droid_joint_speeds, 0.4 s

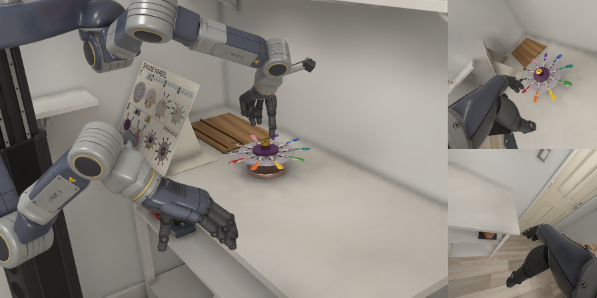R joints 2 42 -9 87 31 -92 -19, 568 -69 1009, 1 13 -99, 77 63 9, 96, tips 15 -12 123, 21 106 124, 4 106 125, -13 107 122, -28 104 102. L joints -17 110 118 84 26 71 -74, 389 423 1010, 0 1 -100, 85 -53 0, 80, tips 15 1 124, 23 -94 125, 6 -94 125, -10 -40 66, -21 -39 60. Torso joints 616. Base. Camera 1067 -600 1496, -57 71 -41, 80 60 -7

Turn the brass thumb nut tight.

[0.00, 0.00, 0.00, 0.00, 0.00, 0.00, 0.00, 0.00, 0.000, 0.000, 0.000, 0.000, 0.000, 0.000, 0.000, 0.000, 0.000, 0.000, 0.000, 0.000, 0.000, 0.000, 0.000, -0.01, 0.01, 0.00, -0.01, 0.01, 0.04, 0.02, 0.16, 0.000, 0.000, 0.000, 0.000, 0.000, 0.000, 0.000, 0.000, 0.000, 0.000, 0.000, 0.000, 0.000, 0.000, 0.000, 0.000, 0.000, 0.000, 0.000]
